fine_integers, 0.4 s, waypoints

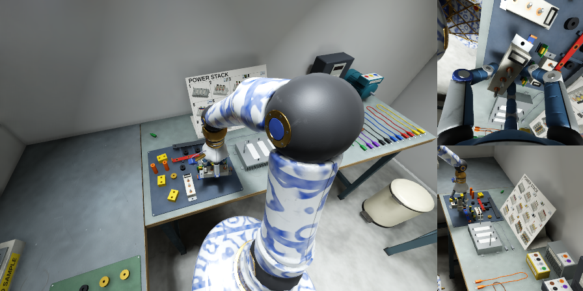R 401 69 108, 1 0 -100, 100 -8 1, 37, tips 0 -31 147, 20 14 145, -19 14 145. Base. Camera 16 136 690, 64 -13 -76, -20 -98 0
40085,6868,10767,23061,21268,139,3681,0,-3094,14674,1964,1427,14491,-1918,1442,14494,0,0,0

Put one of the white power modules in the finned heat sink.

44414,-3282,15541,27515,15139,107,2215,0,-2096,14359,1366,755,14182,-1330,762,14185,-6,2,1
